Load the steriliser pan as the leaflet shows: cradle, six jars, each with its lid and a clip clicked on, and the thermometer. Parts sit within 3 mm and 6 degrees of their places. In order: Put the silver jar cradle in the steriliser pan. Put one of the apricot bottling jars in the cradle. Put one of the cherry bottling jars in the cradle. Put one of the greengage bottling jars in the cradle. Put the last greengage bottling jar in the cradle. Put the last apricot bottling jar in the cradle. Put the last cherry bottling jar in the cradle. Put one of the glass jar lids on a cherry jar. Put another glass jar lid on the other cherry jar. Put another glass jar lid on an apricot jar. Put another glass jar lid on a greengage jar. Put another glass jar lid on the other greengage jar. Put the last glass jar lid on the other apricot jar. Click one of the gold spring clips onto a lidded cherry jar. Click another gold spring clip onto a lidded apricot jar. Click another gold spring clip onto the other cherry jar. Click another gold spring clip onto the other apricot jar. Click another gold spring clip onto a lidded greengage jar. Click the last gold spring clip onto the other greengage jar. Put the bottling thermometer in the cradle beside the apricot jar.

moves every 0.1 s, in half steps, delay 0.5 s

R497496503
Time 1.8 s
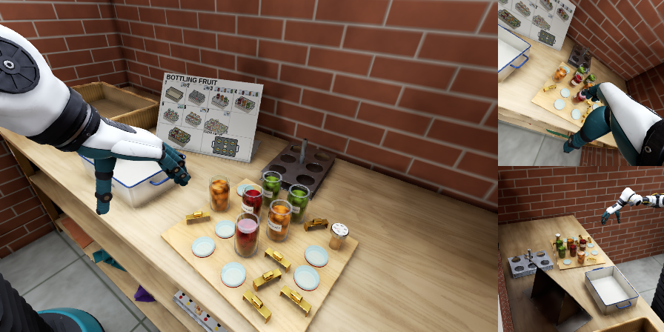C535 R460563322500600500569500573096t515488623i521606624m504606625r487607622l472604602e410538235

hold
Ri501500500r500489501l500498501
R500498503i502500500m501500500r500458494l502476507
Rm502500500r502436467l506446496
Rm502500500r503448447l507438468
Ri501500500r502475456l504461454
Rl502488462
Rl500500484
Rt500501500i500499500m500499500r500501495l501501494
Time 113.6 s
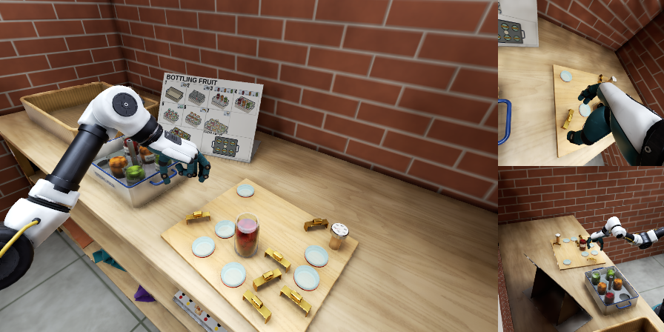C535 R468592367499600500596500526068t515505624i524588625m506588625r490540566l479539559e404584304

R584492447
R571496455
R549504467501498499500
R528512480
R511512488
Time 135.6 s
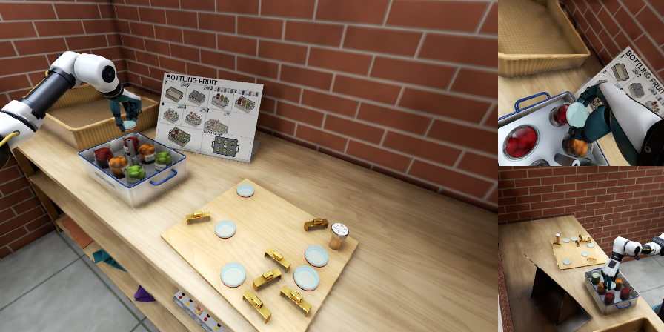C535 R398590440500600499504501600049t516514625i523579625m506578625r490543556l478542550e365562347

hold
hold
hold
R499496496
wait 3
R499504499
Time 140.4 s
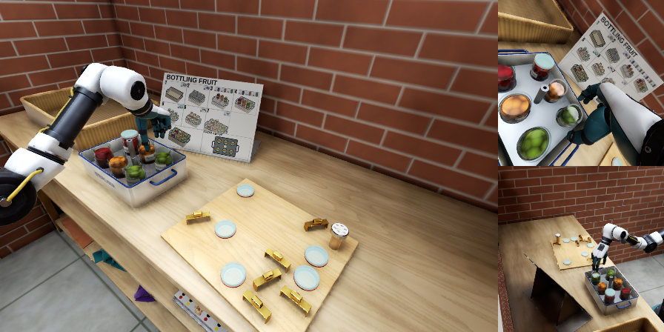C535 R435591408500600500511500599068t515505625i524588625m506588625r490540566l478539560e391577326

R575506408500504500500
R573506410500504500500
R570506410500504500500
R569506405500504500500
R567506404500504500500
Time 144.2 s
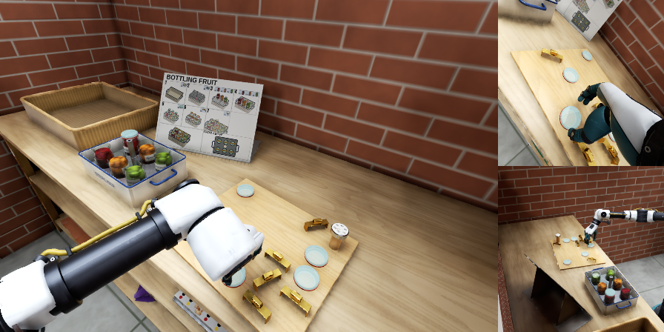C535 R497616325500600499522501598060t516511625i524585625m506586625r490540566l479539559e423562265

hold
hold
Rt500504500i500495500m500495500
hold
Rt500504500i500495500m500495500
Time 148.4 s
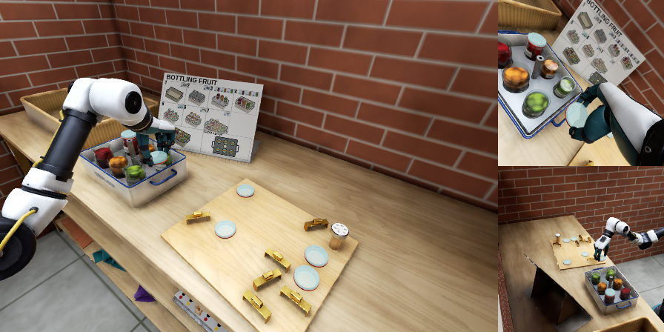C535 R436589394500600501522499598049t515514625i523578626m506578625r490542556l478541551e394585317

R388498547
R392504543
R404510536
R420514528
R441514518
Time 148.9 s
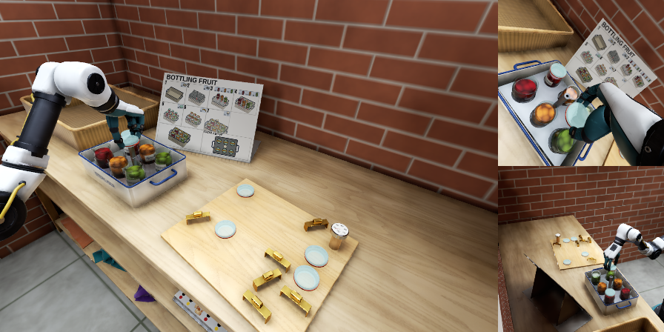C535 R409586410500600501522499598049t515514625i523578626m506578625r490542556l478541551e372586332

R459510511
R479506505
R490500502
hold
hold
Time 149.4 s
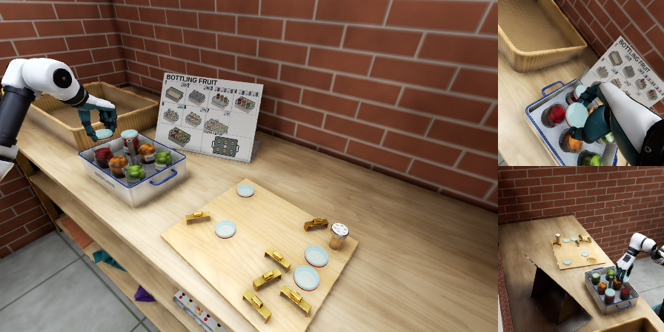C535 R386589419500600500522500598049t515514625i523578626m506578625r490542556l478541551e353586338

hold
hold
hold
R499496499
R501498499
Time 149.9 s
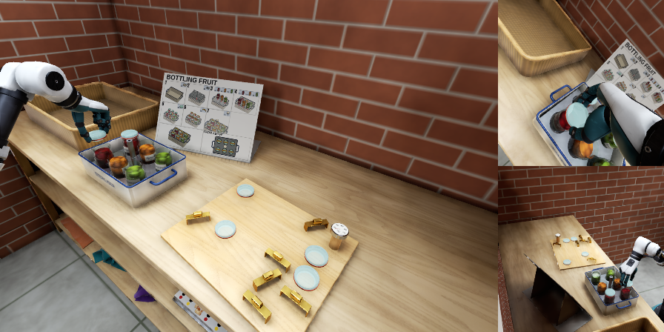C535 R383591421500600500522500598049t515514625i523578626m506578625r490542556l478541551e351587338

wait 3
R496504499
R496512499500502500500
R496524499
R499528499
R499528499
R499522499
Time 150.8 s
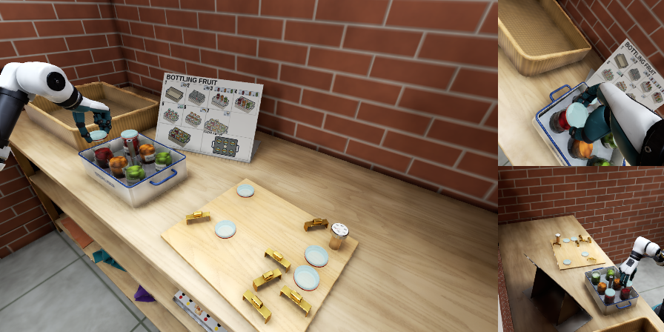C535 R383591421500600500522499598049t515514625i523578626m506578625r490542556l478541551e351587338

R499514499
R497510497
hold
hold
hold
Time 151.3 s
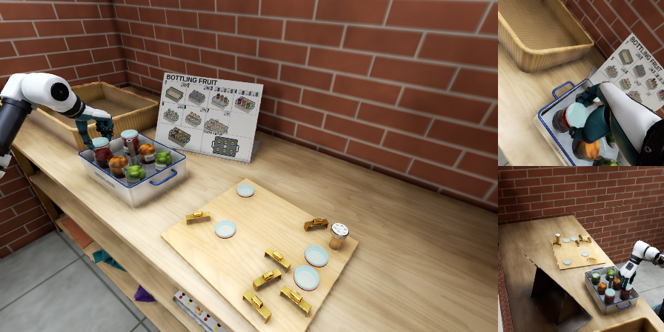C535 R383598421500600500523500597049t515514625i523578626m506578625r490542556l478541551e350590335

Rt501511499i500494499m500494499l500501500
Rt500504500i500498500m500498500
Rt500499500i500501500m500501500l500499500
Rt500497500i500503500m500503500l500499500
Rt500497500i500504500m500504500
hold
Rt500499500r500499502l501500501
Rm500501500r500500504l501499503
Rr500499503l501498504
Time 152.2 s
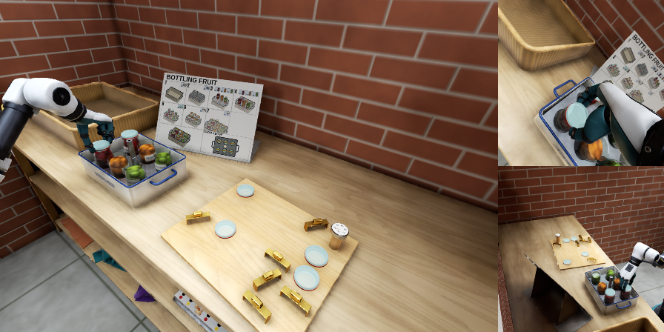C535 R383600421500600500523500597053t514512625i524580626m506579626r490542556l478541551e350591335

Rt500501500r500499506l501499505
Rr500499505
Rr500499505l500500503
Rr500500502l500500502
Rr500500502l500500502
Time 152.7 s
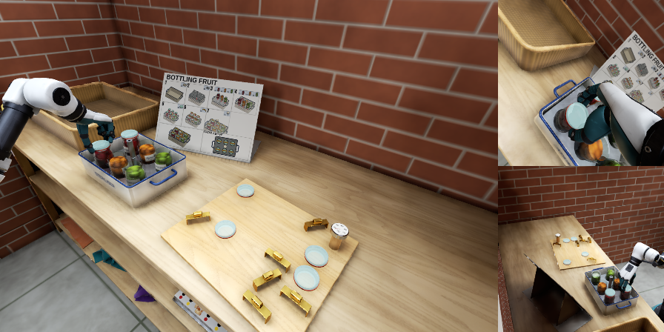C535 R383600421500600500523500597058t514510625i524583626m506582626r490542559l478539554e350591335

R499492499t501499500i500502500m500502500
R499480499
R507464493t500495500i500505500m500506500
R521450484
R545448471500502500500
R571454458499504499500
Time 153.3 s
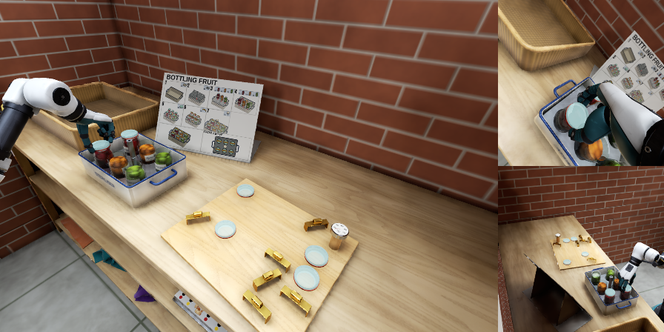C535 R383600420500600500523500597057t515511625i524583626m506583626r490540566l478539559e350591335

R589470445
R598480439500504500500
R601492436500506500500
R601498439500506500500
R602504437500504500500
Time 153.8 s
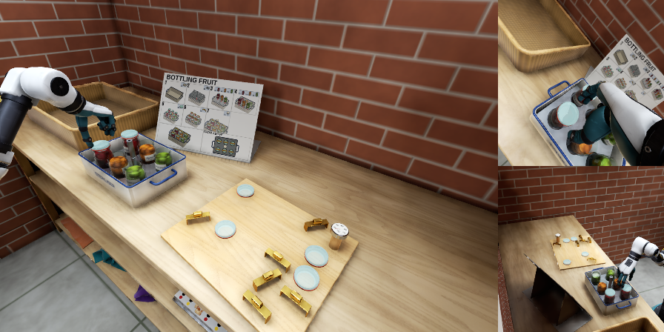C535 R389591417500600500523500597067t515506625i524588626m506589626r490540566l478539559e358589335

R602508437500504500500
R599510437500506500500
R599512437500506500500
R599512437500504500500
R599512440500504500500
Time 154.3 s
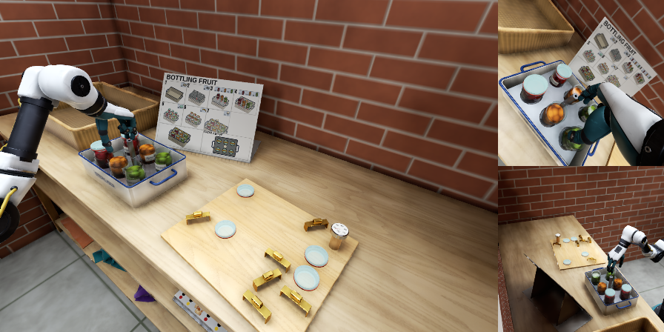C535 R414589402500600500527500596067t515506625i524588626m506589626r490540566l478539559e381590323

R601512439500506500500
R599512437
R599510437500504500500
R601512439501506499500
R599512440501506499500
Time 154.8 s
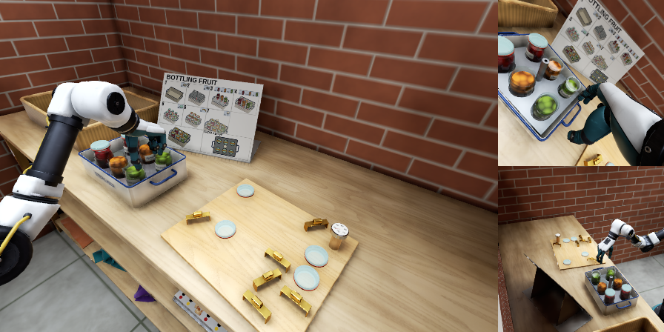C535 R439592387500600500531500595067t515506625i524588626m506589626r490540566l478539559e402587304

R595512442501506499500
R587516445500504500500
R578528450500504500500
R567538456
R559540462500504497500
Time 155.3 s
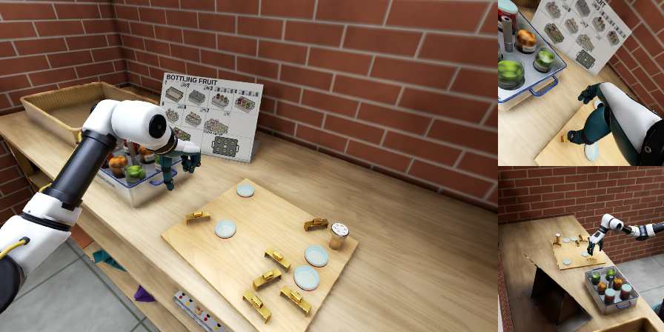C535 R465596372500600500535500594067t515506625i524588626m506589626r490540566l478539559e414578289

R542538471
R525532483
R508522491
R501512496
R497502497
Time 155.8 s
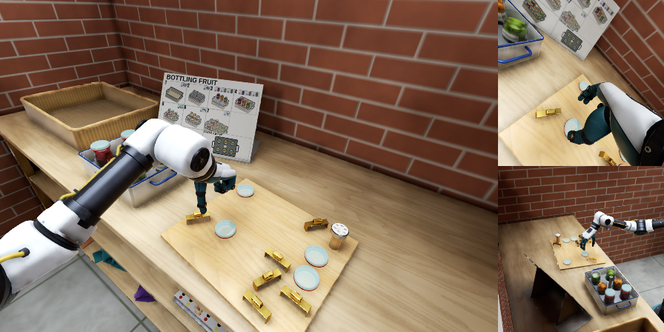C535 R485604359499600500538500593067t515506625i524588626m506589626r490540566l478539559e417572287

hold
hold
hold
hold
hold
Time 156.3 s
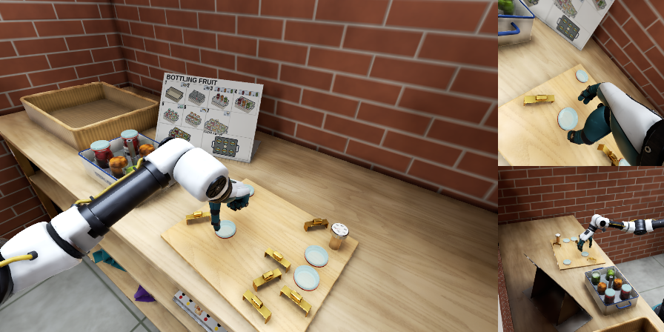C535 R490611356500600500539500592067t515506625i524588626m506589626r490540566l478539559e417572289

R494494497
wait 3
R496504499t500502500i500497500m500497500
R496516499t501504500i500499500m500498500r500500499
R496532499t500502500i500498500m500497500r500499500
R497540497t500504500m500498500r500500499
